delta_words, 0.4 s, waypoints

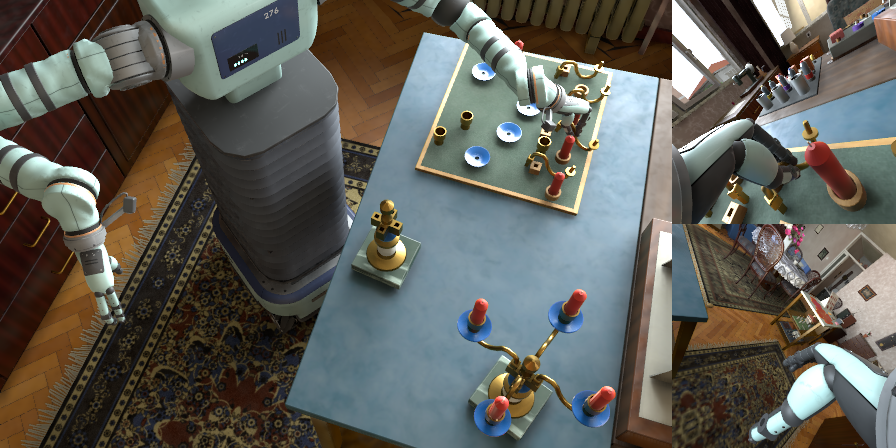R -443 1017 456, 0 100 -1, 16 -1 -99, 81, tips 12 -8 104, 17 86 105, 4 87 105. L 472 1208 915, 20 97 -13, -94 15 -30, 1, tips 13 -29 105, 18 -42 105, 4 -44 105. Base. Camera 1258, -5 87 50, 100 6 0

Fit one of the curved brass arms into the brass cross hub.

R right 0t500500500i500501500m500500500 L up 19 close 1t500494498i500500499m500501499 B500500500
